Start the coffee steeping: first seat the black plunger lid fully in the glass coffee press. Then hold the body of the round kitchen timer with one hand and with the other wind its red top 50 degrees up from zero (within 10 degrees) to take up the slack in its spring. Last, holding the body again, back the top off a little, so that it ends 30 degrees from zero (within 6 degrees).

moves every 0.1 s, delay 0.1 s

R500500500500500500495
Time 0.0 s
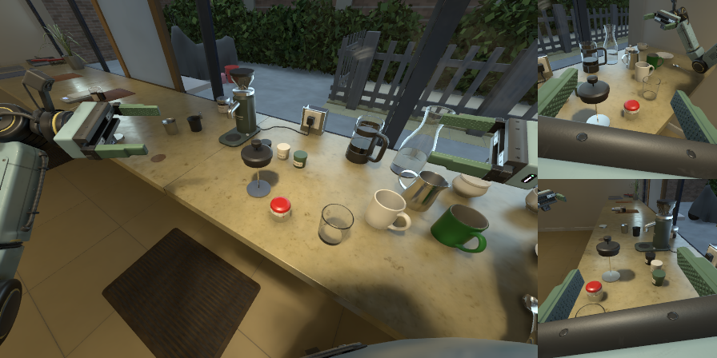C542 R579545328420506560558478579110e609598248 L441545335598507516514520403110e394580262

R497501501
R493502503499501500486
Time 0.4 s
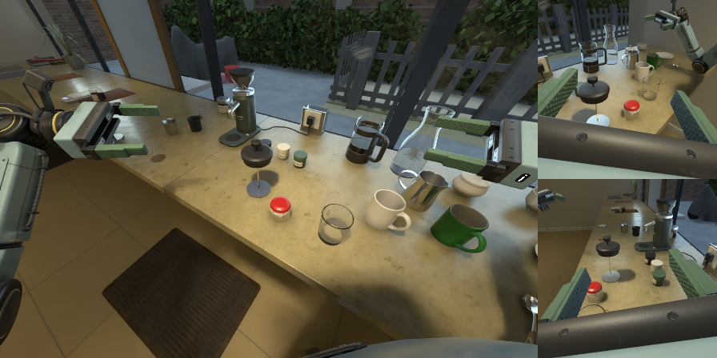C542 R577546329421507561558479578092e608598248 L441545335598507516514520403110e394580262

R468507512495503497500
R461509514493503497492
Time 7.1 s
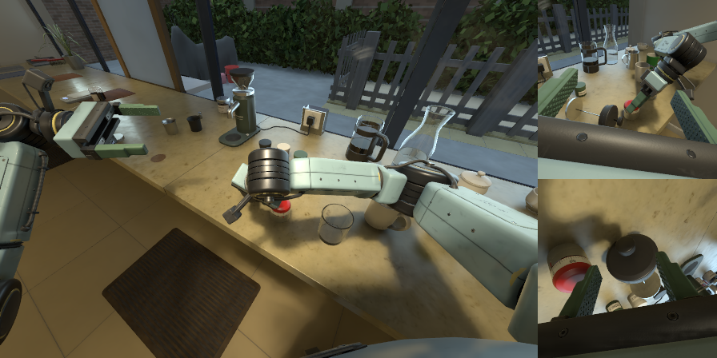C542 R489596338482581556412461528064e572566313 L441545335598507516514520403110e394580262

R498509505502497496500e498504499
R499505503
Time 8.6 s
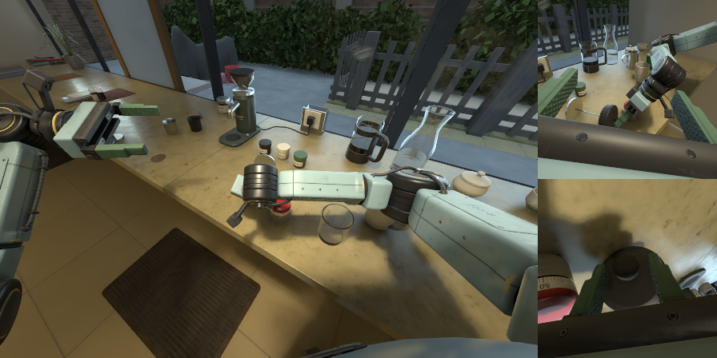C542 R486610348483580557408466521048e570570312 L441545335598507516514520403110e394580262

R499502501
R500501500500500500497
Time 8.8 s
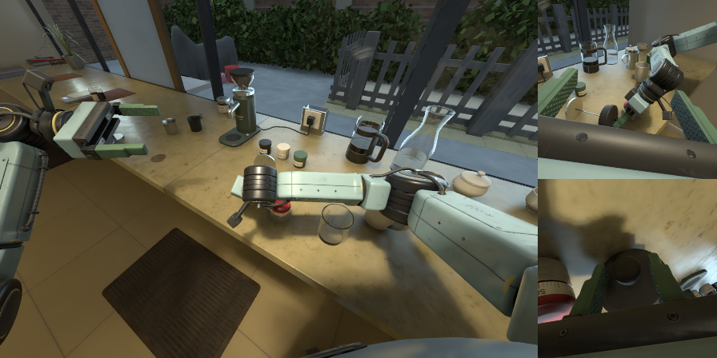C542 R486611349483580557408466521048e570571312 L441545335598507516514520403110e394580262

hold
R500500501500500500460
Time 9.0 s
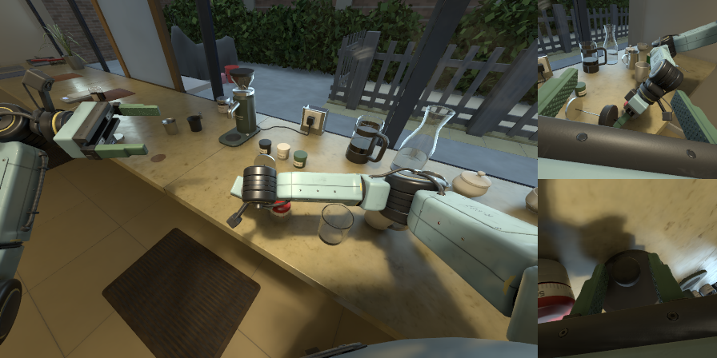C542 R486612349483580557408466521045e570571312 L441545335598507516514520403110e394580262

R500500500500500500460
R500499500500500500469
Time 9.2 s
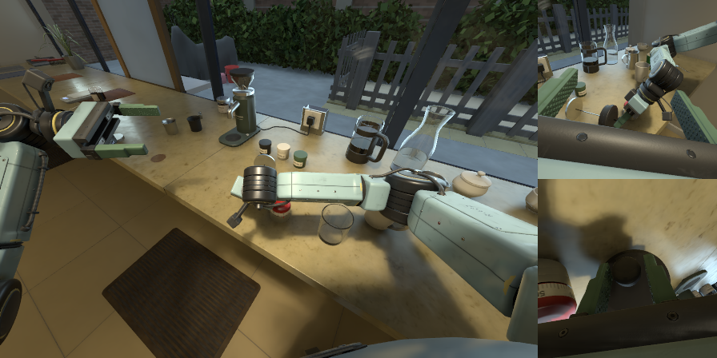C542 R486612349483580557408466521031e570571312 L441545335598507516514520403110e394580262

hold
hold
hold
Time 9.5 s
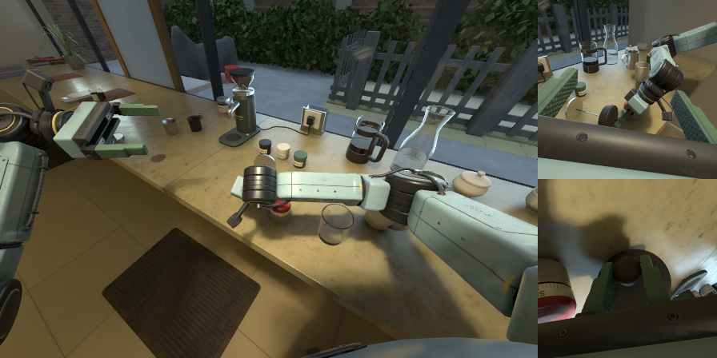C542 R486612349483581557408466521030e570571312 L441545335598507516514520403110e394580262

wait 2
R500497500500502502500
R500493500500504504500
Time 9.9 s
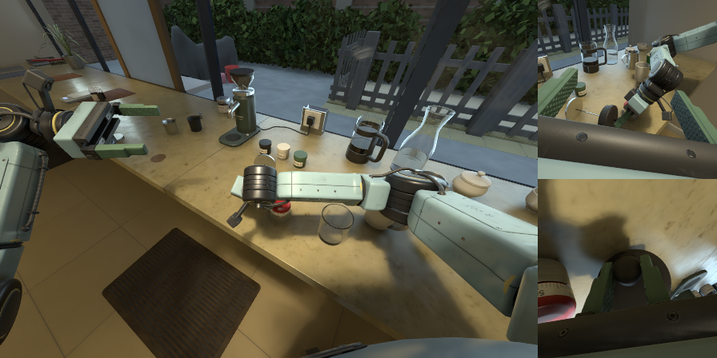C542 R486612349483580557409466521030e570571312 L441545335598507516514520403110e394580262

R500486500499507506500
R500480500498509508500
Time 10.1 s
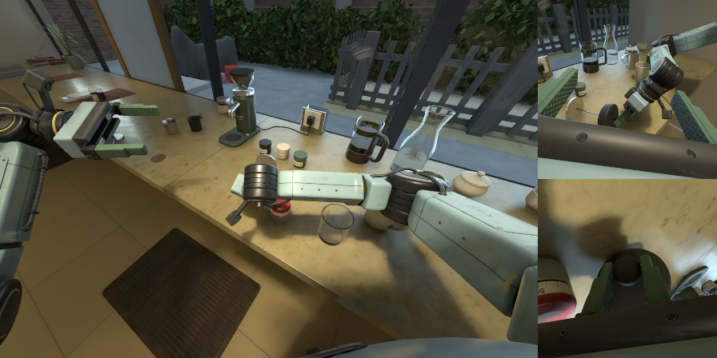C542 R486610349482580557411462525030e570571311 L441545335598507516514520403110e394580262

R500476500498511511500
R500474500498512513500
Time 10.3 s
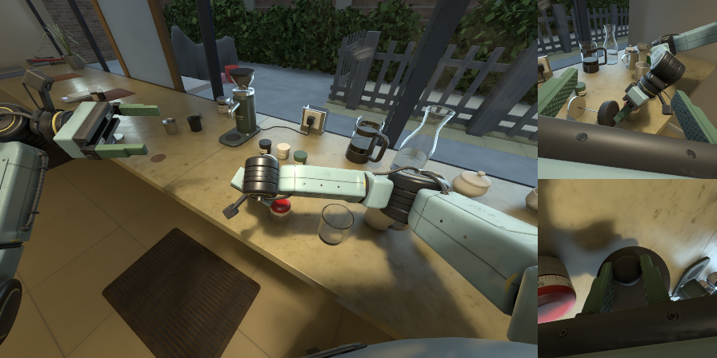C542 R486605349481580557416457532030e570570312 L441545335598507516514520403110e394580262

R500474500497513513500
R500475501497513513500
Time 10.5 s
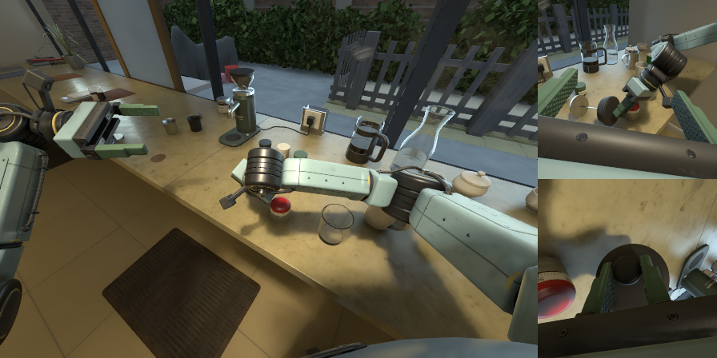C542 R486599349478579557424449541030e571570312 L441545335598507516514520403110e394580262

R500476501497513513500
R502477501497513513500
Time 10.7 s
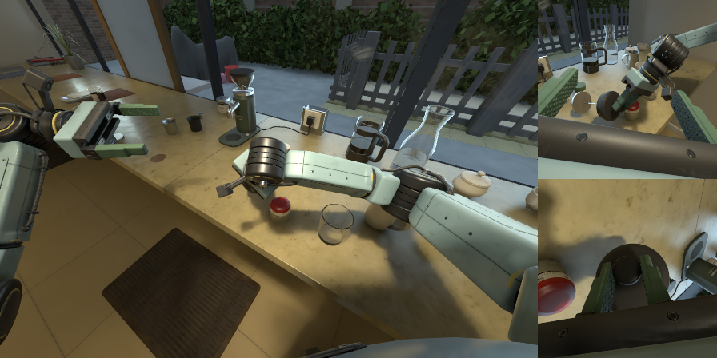C542 R486594349476578558434444549030e571570312 L441545335598507516514520403110e394580262

R504477503498512513500e502503498
R509477506498513512500e505503498
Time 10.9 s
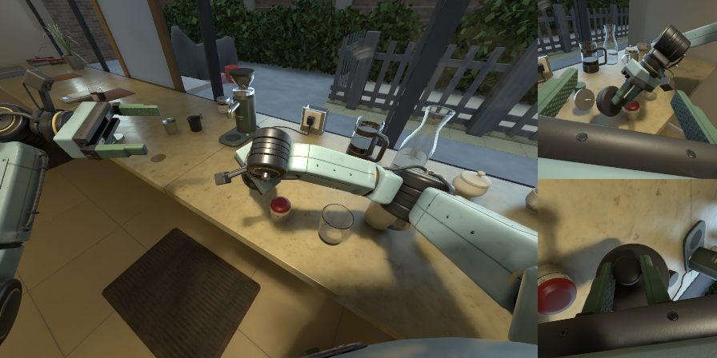C542 R487589349474577558445439557030e572570312 L441545335598507516514520403110e394580262

R514477510497513512500
R518477512497513513500
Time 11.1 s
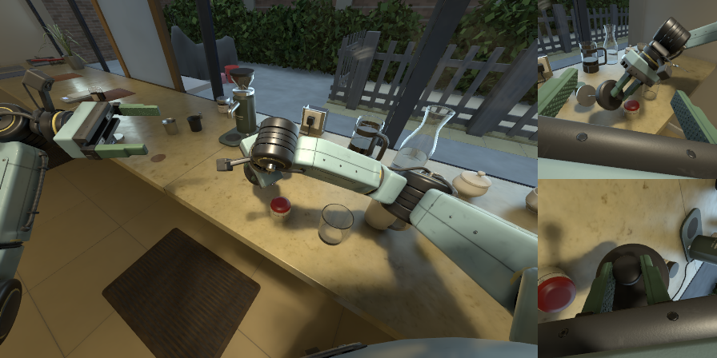C542 R489584351473576559456435563030e572570311 L441545335598507516514520403110e394579262

R521478514497513513500
R523478515498513513500
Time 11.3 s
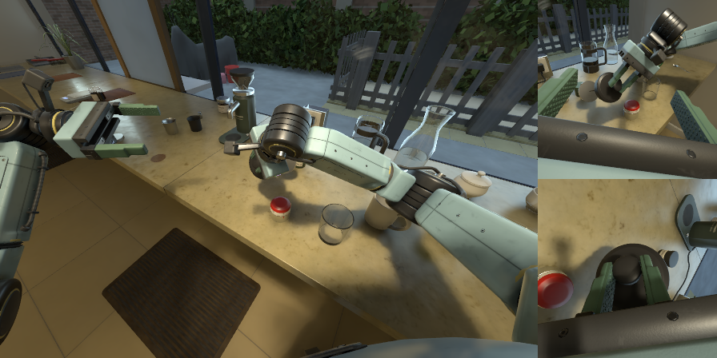C542 R493579353471575560469433568030e575570311 L441544335598507516514520403110e394579262

R525478517498513513500
R526478518497513512500
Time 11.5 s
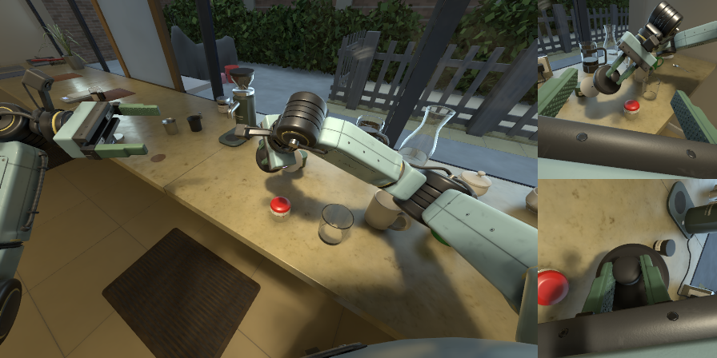C542 R498574357470573562483432572030e579570310 L441544335598507516514520403110e394579262

R527478518497512512500
R527478518498513513500
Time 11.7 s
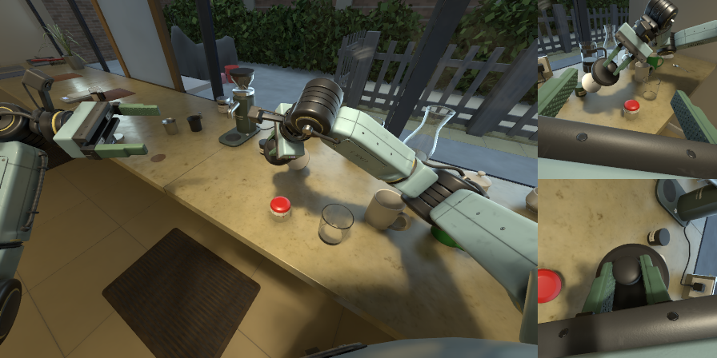C542 R504570361469572562496433575030e582569309 L441544335598507516514520403110e394579262

R528479518498513513500
R529479519497513513500
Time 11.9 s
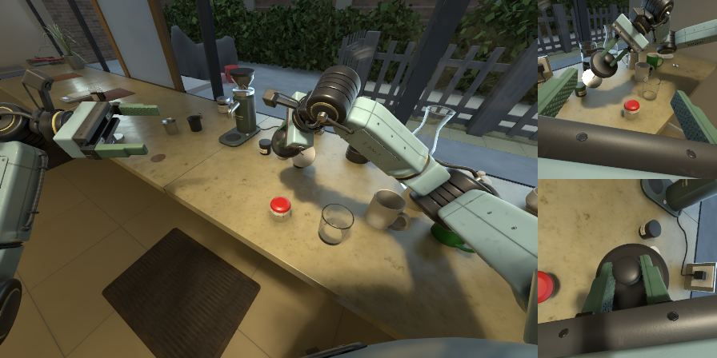C542 R510565364468569564510435575030e586568308 L441544335598507516514520403110e394579262

R530479520497513512500
R530479520497513512500e510499496
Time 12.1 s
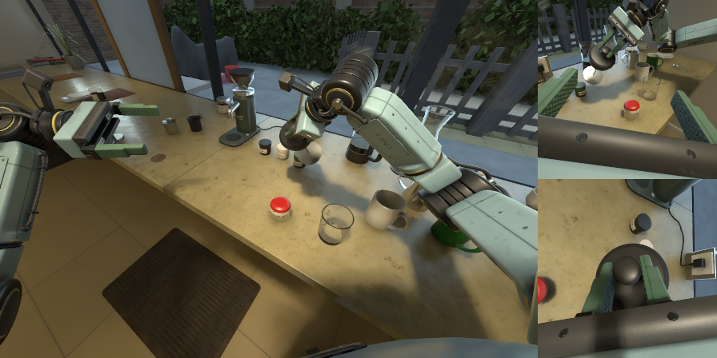C542 R516561368467568566524439575030e589567307 L441544335598507516514520403110e394579262

R531479521498513513500
R531479520498513513500
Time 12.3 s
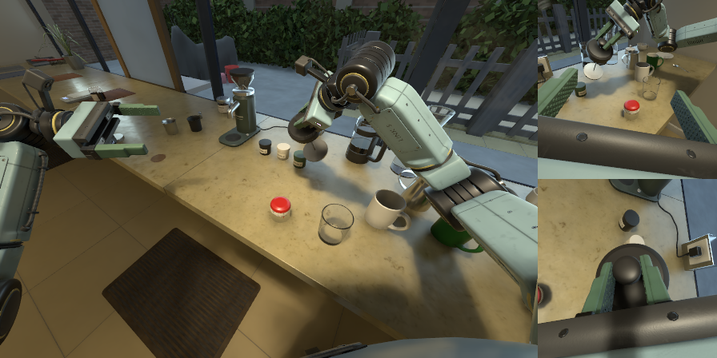C542 R523556373467566567537443574030e591567307 L441545335598507516514520403110e394580262

R532479521497513512500
R532479521497513512500
